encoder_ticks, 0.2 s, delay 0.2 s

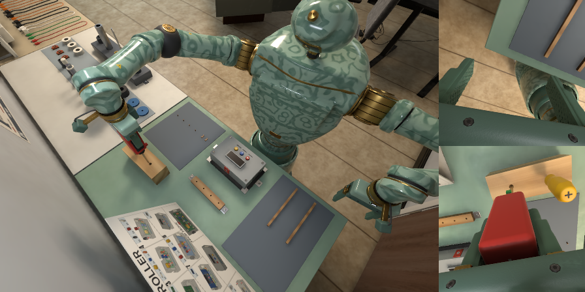R joints 130 35 -110 57 -112 124 -16, 611 -330 1103, 0 0 -100, -14 -99 0, 42. L joints 134 78 -112 131 140 -115 90, 375 334 986, 0 1 -100, 0 -100 -1, 90. Torso joints 251. Base. Camera 735 71 1616, -42 -28 -86, -56 83 0
3530,2445,791,2692,773,3460,1864,42,3578,2934,777,3535,3639,738,3075,90,251,0,0,2048

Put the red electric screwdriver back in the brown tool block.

3491,2475,814,2748,772,3411,1928,32,3577,2935,777,3536,3639,738,3074,90,251,0,0,2048
